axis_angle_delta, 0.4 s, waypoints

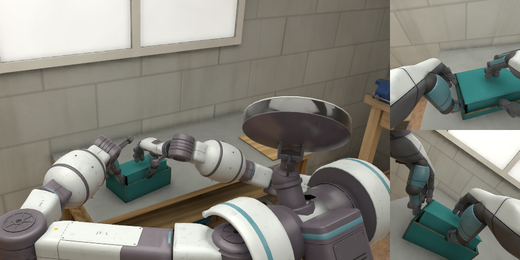R 807 66 938, 39 6 -92, 91 12 39, 54, tips 21 21 153, 30 96 155, 6 95 154. L 817 187 916, 6 -41 -91, -97 -23 4, 52, tips 21 -22 153, 29 -93 154, 6 -94 155. Base. Camera -423 693 1784, 73 -51 -45, -55 -83 5

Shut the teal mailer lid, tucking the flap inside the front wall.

right position: 0.5 0.1 1.2; rotation: 0.13 0.99 0.07 1.4; gripper: 5.0; thumb: 0.1 0.4 0.0; middle: 0.0 -0.1 0.0
left position: 0.0 0.0 -1.0; rotation: 0.90 -0.43 -0.02 0.6; gripper: 5.6; thumb: -0.5 0.3 0.0; index: 0.1 -0.1 0.1; middle: 0.0 0.0 0.0
base: 0.0 0.0 0.0
